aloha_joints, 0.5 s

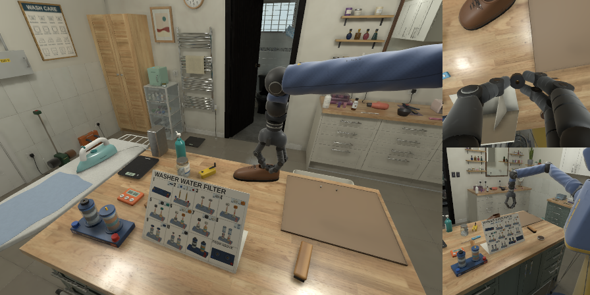R joints 120 49 -125 102 -76 16 -83, 765 -400 275, 1 -1 -100, -75 -66 0, 19, tips 0 -22 176, 15 21 177, -15 19 178. Torso joints 800. Base. Camera 144 -31 780, 83 -22 -51, -25 -97 0
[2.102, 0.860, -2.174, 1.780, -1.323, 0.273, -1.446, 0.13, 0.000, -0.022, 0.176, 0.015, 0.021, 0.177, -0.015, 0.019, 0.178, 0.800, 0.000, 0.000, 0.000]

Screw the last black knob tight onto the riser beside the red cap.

[2.110, 0.659, -2.103, 1.798, -1.296, 0.353, -1.590, 0.03, 0.000, -0.012, 0.173, 0.015, 0.013, 0.175, -0.015, 0.010, 0.175, 0.801, 0.000, 0.000, 0.000]
